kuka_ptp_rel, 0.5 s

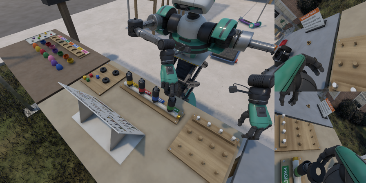R joints 109 8 -85 82 -100 64 -152, 533 159 181, 0 -1 -100, 65 76 -1, 48, tips 15 15 124, 24 78 125, 6 77 126, -10 41 61, -22 40 55. L joints 85 96 -70 111 61 -72 60, 479 512 125, -1 0 -100, -76 -65 1, 39, tips 15 -20 125, 24 -73 125, 6 -73 125, -10 -40 66, -21 -39 59. Torso joints 180. Base. Camera 991 375 699, -48 -48 -73, -67 74 -3

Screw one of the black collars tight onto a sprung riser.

R: PTP_REL {A1 -0.23, A2 -3.03, A3 0.06, A4 -2.98, A5 0.34, A6 -0.58, A7 -1.57}
R: GRIP(33.1)
L: PTP_REL {A1 -0.02, A2 0.06, A3 -0.05, A4 -0.10, A5 0.05, A6 0.14, A7 -0.10}
